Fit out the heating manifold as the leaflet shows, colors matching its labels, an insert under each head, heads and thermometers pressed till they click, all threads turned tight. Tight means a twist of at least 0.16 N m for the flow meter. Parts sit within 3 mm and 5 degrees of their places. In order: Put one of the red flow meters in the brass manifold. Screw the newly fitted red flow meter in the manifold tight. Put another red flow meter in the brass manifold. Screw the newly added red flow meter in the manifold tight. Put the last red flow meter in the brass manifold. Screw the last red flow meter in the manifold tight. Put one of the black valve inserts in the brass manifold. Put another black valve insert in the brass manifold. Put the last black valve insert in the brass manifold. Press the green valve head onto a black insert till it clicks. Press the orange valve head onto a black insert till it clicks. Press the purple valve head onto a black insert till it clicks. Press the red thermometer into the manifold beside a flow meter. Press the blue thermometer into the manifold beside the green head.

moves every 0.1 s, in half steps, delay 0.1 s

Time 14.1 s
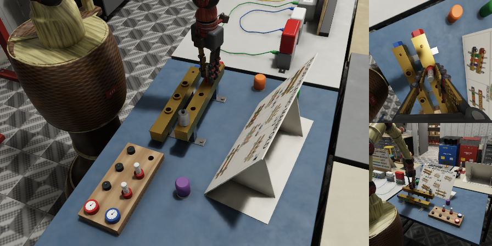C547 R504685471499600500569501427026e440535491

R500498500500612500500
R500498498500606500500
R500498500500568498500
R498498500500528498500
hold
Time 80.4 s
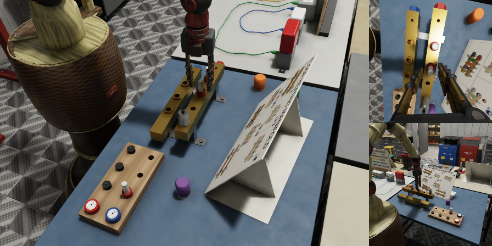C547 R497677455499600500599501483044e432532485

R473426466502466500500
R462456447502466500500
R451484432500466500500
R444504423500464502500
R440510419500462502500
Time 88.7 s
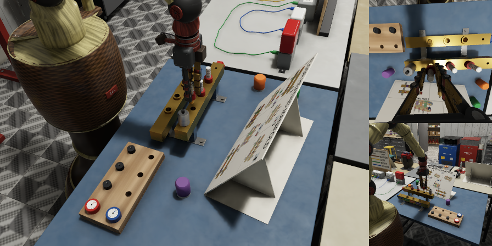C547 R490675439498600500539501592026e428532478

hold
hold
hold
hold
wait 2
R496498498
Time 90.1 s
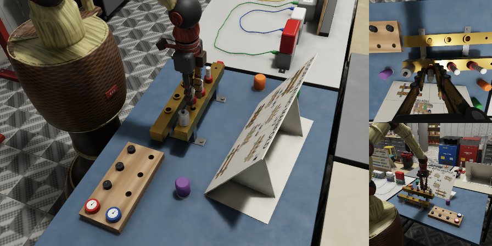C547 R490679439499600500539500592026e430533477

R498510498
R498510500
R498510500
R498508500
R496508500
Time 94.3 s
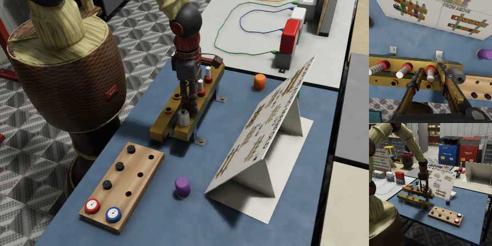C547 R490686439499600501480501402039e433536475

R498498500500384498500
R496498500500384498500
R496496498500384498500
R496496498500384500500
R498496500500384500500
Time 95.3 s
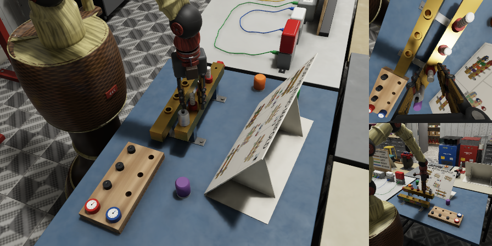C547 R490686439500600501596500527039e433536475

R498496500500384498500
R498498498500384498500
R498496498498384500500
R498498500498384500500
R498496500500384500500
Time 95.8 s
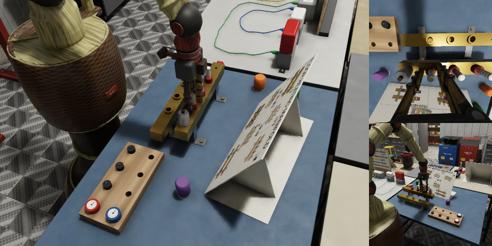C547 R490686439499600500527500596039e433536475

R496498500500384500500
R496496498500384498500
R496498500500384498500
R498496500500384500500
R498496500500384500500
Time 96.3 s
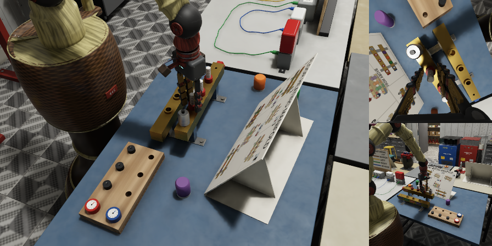C547 R490686439500600501431499572039e432536475

R498496500500384500500
R498498500500384498500
R498498500500384498500
R496496500500384498500
R496496500500384500500
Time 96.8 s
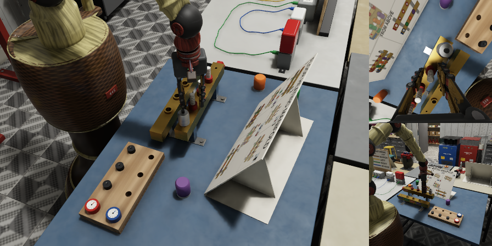C547 R490686439499600501402500478039e433537475

R496496500500408500500
R498498500500452500500
hold
hold
hold
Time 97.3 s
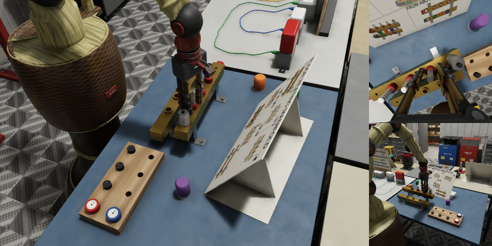C547 R490686439499600501426500432039e433537475

R498496500500500498460
hold
hold
hold
hold
hold
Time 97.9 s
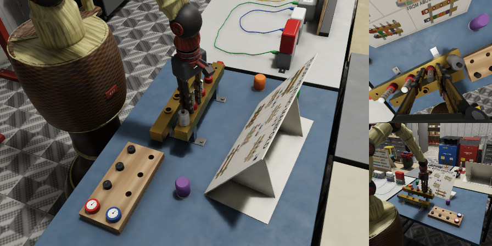C547 R490686439500600501426500432027e432537475

hold
hold
hold
hold
R496496498500526500500
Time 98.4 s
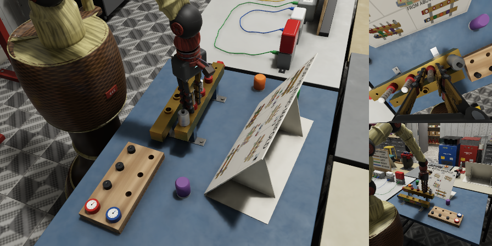C547 R490686439500600501426500432026e432537475

R496496498500568500500
R496496498500602500500
R496496498500614502500
R496496500500616502500
R496496500500618502500
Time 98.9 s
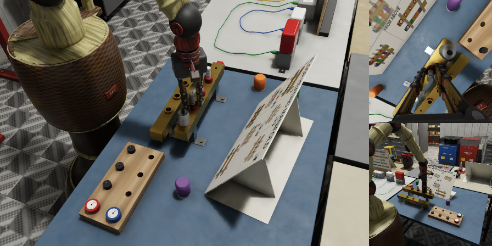C547 R490686439500600501401500487026e432537475

R496498500500618502500
R496498500502616502500
R496496500502616500500
R496496500502616500500
R496496500502616502500
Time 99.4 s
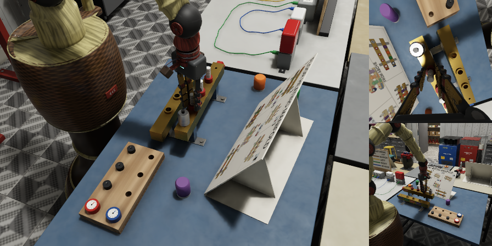C547 R490686439500600500438500578026e432536476

R498496500502616500500
R498496500502616500500
R498496500502616500500
R498496500502600500500
R498496500502572500500
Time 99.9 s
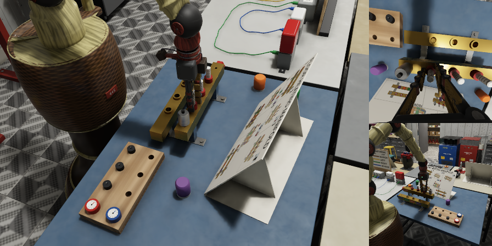C547 R490686439499600500535500594026e433536476

R498496500502548498500
R498496498502540498500
R498496498502538498500
R498496498502538498500
R498496500500554498500
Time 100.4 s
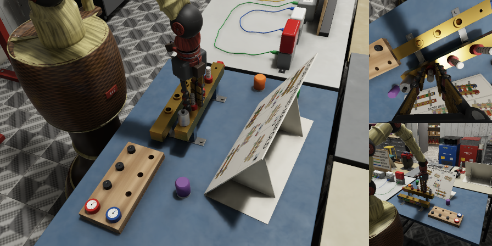C547 R490686439499600500575501566026e433537475

R498496500500584498500
R498498498500606498500
R498498498500616498500
R498498498500616498500
R498496498500616500500
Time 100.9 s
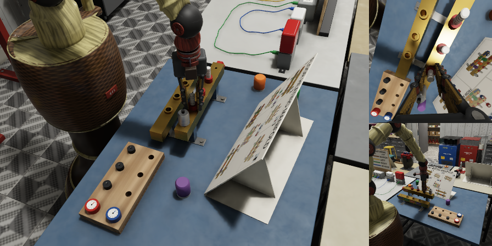C547 R490686439499600501600501498026e433537475

R498496498500616500500
R498496498500616500500
R498496498500616500500
R498496498500616500500
R498496498500616500500
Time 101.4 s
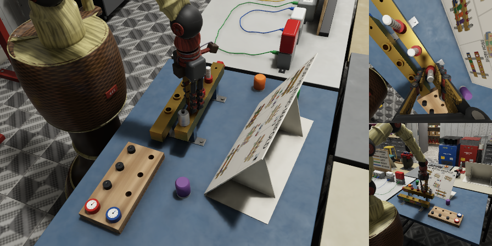C547 R490686439499600501549501413026e433537475

R496498498500616500500
R496498498500592500500
R496496498500548500500
hold
hold
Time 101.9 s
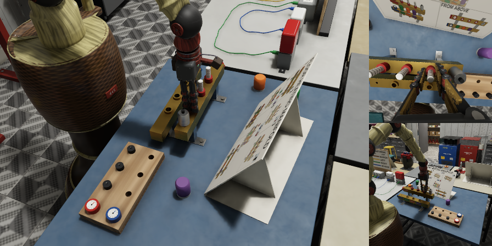C547 R490686439500600501470501405026e433537475

hold
R496496500500500500500
hold
hold
hold
R498496500500500500500
hold
hold
hold
R496496500500500500513
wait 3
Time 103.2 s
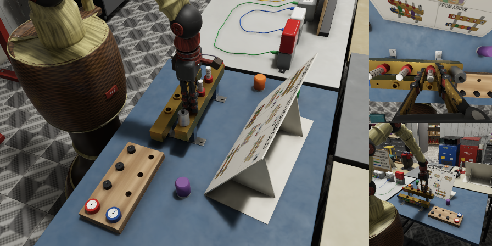C547 R490686439500600501468501405026e433537475

hold
R498498500
hold
hold
R498496500500488500500
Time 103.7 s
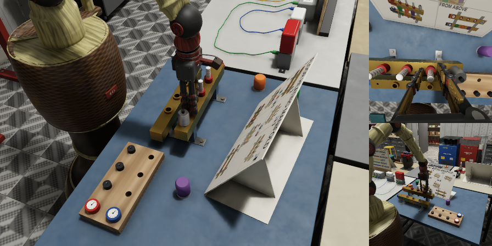C547 R490686439499600501468501405039e433537475

R496496500500448500500
R496496498500408500500
R496498498500388500500
R498498498500384498500
R498498500500384498500
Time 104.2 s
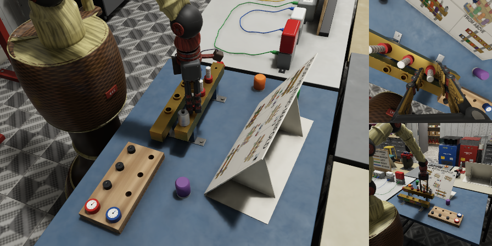C547 R490686439499600501522501402039e433537475

R496496500500384500500
R496496500500384500500
R498496500500384500500
R498498500500386500500
R496498500500384500500
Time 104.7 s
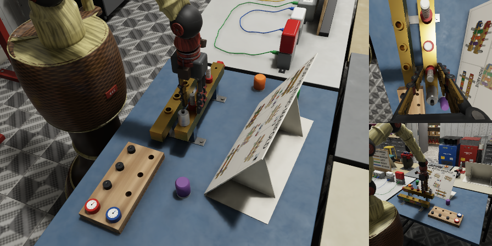C547 R490686439499600501595501468039e433537475

R496496500500384498500
R496496500500384498500
R498496500500384500500
R498498500500384500500
R498496498500384500500
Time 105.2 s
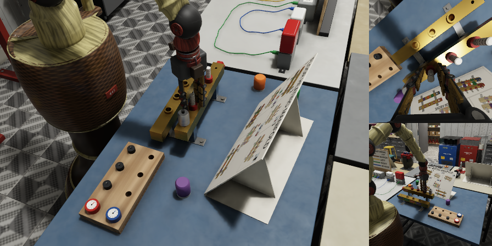C547 R490686439499600501576500565039e433537475

R496498498500386500500
R498496500500384498500
R498498500500384498500
R498496500500384500500
R496496500498384500500
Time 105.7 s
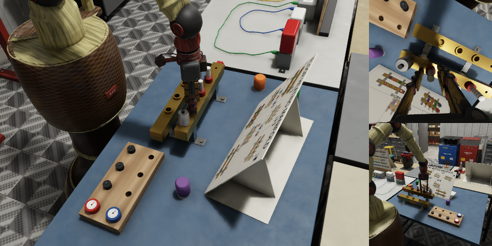C547 R490686439500600501484499599039e433537475

R498496500500384498500
R496498500500384498500
R498498500500386500500
R498496500498384500500
R498496500500384498500
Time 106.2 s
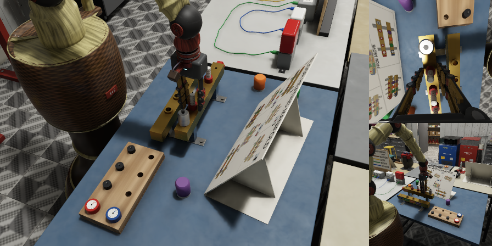C547 R490686439499600501407499537039e433537475

R496496500500384498500
R496498500500384500500
R498496500500394500500
R498496500500434500500
hold
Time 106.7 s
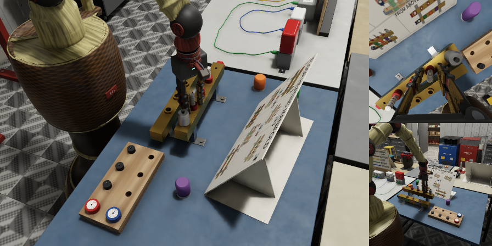C547 R490686439499600501419500441039e433537475

hold
R498498500500502498460
hold
R496496500500500500500
hold
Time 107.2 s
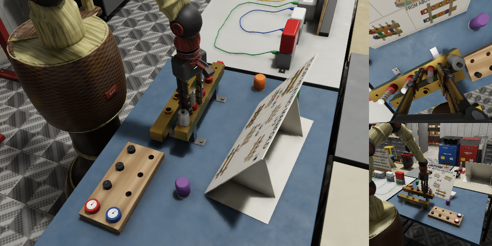C547 R490686439500600501425500433039e433537475

hold
R498498500
hold
hold
hold
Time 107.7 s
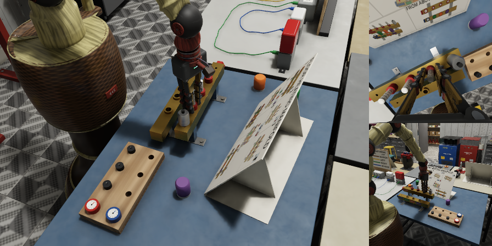C547 R490686439499600501426500433027e433537476

hold
hold
R496498498500528500500
R496498498500572500500
R496498498500606500500
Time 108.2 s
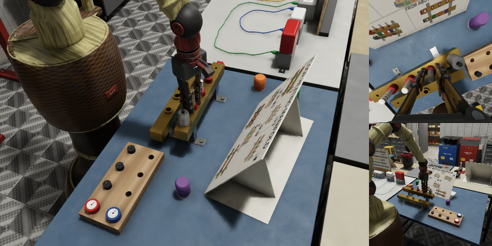C547 R490686439499600501422500438026e433537475

R496498498500616500500
R496498498500616500500
R496498498500616500500
R496498498500618500500
R496498498500618500500
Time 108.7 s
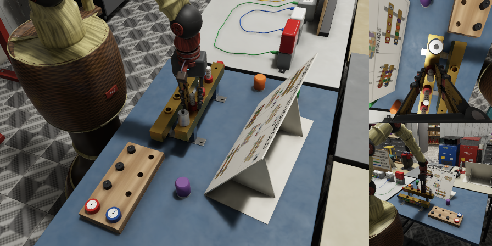C547 R490686439500600501405499530026e433537475

R496498500500618500500
R496498500502618500500
R496498500502618500500
R496498500502616500500
R496498500502616500500
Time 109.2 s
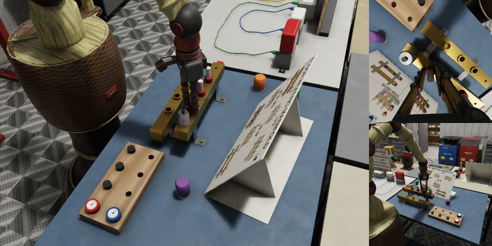C547 R490686439500600500477500597026e433537475

R496498500502616500500
R496498500502616500500
R498498500502616500500
R498498500502616500500
R498498500502616500500
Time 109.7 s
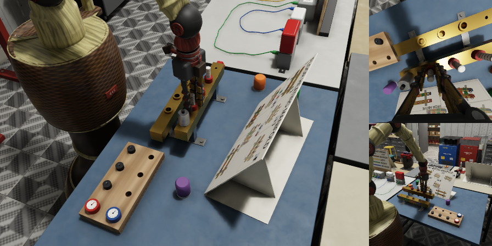C547 R490686439500600500564500577026e433537475

R498498500502616500500
R498498500500616500500
R498498500500616500500
R498498500500616500500
R498498498500616500500
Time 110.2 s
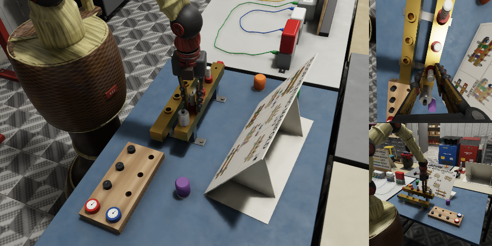C547 R490686439499600501597501475026e433537475

R498498498500616500500
R498498498500616500500
R498498498500616500500
R498498498500616500500
R498498498500614500500
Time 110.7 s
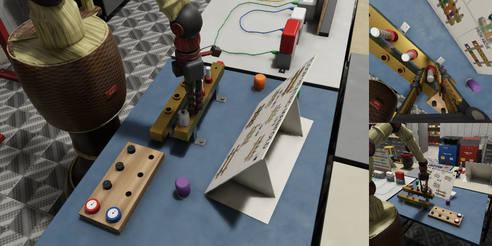C547 R490686439499600501528501404026e433537475

R498498498500586500500
R498498498500544500500
hold
hold
R498496500500500500500
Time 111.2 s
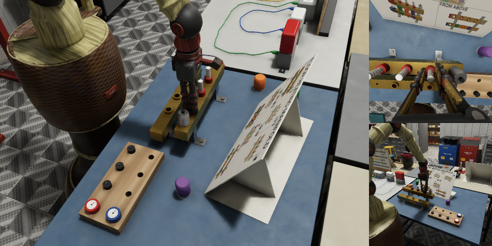C547 R490686439499600501469500405026e433537475

hold
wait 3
R498496500500500500513
hold
hold
hold
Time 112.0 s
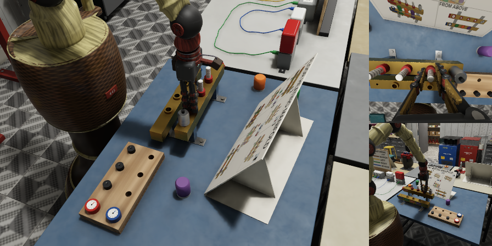C547 R490686439499600500468500405028e433537475

R496498500
hold
R496498500500478500500
R496498498500434500500
R496498498500400500500
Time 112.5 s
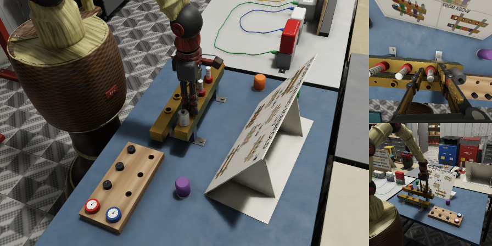C547 R490686439499600500479500402039e433537475

R496498498500386498500
R498496500500384498500
R498496500500384500500
R498496500500384500500
R496498500500384500500
